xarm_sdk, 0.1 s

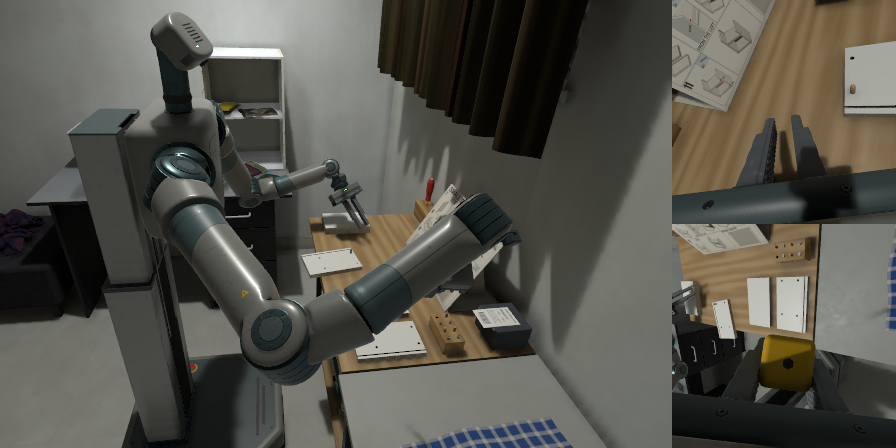R 572 -407 393, 0 54 -84, -14 -83 -54, 42. L 623 361 86, 45 -55 -70, -88 -41 -25, 20. Base. Camera 263 -1051 909, 15 86 -50, 99 -15 4
right.set_servo_cartesian([572.0, -406.9, 393.4, -147.3, 4.3, -6.6])
right.set_gripper_position(277)
left.set_servo_cartesian([623.3, 360.5, 86.0, -160.6, -41.7, -78.0])
left.set_gripper_position(133)
base.move(0.0, 0.0, 0.0)

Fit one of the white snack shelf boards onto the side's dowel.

right.set_servo_cartesian([571.9, -407.2, 394.2, -147.3, 4.3, -6.6])
right.set_gripper_position(211)
left.set_servo_cartesian([657.5, 414.2, 93.4, -152.4, -36.8, -90.7])
